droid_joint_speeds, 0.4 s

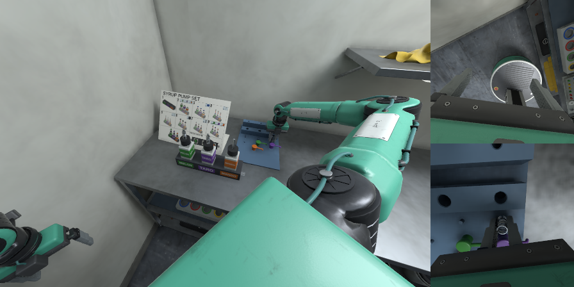R joints 61 94 -87 84 -85 65 37, 394 -735 31, 0 0 -100, -74 -67 0, 18. L joints 54 53 -59 129 73 -103 68, 437 231 119, 0 0 -100, 0 -100 0, 110. Torso joints 673. Base. Head -40 44. Camera 117 -54 628, 55 -46 -70, -64 -77 0

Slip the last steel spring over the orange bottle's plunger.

[0.03, 0.04, 0.06, 0.07, -0.02, 0.09, 0.03, 0.85, 0.00, 0.00, 0.00, 0.00, 0.00, 0.00, 0.00, 0.00, 0.000, 0.000, 0.000, 0.000, 0.00, 0.00]
